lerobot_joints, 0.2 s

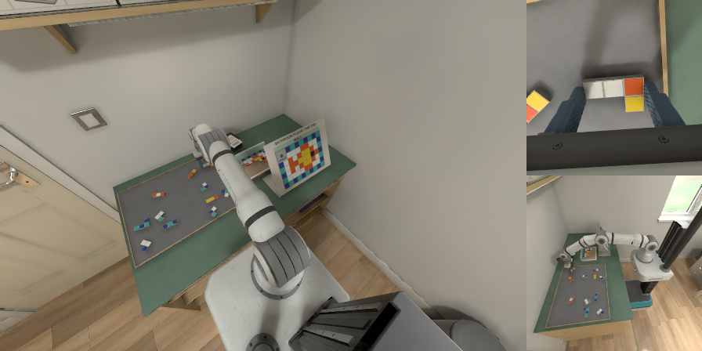R joints 4 78 45 0 58 2, 788 -47 28, -1 0 -100, -10 -99 0, 65. Torso joints 561. Base. Head -36 51. Camera -13 106 827, 51 -37 -78, -58 -81 0
{"j1.pos": 3.7, "j2.pos": 77.6, "j3.pos": 45.1, "j4.pos": 0.0, "j5.pos": 57.6, "j6.pos": 2.1, "grip.pos": 59, "t1.pos": 561.0, "forward.pos": 0.0, "left.pos": 0.0, "turn_left.pos": 0.0, "pan.pos": -35.6, "tilt.pos": 51.0}

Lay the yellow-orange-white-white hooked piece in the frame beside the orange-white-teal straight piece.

{"j1.pos": 4.9, "j2.pos": 70.2, "j3.pos": 56.9, "j4.pos": 0.1, "j5.pos": 53.3, "j6.pos": 11.3, "grip.pos": 57, "t1.pos": 561.2, "forward.pos": -0.1, "left.pos": 0.0, "turn_left.pos": 0.0, "pan.pos": -35.6, "tilt.pos": 51.0}
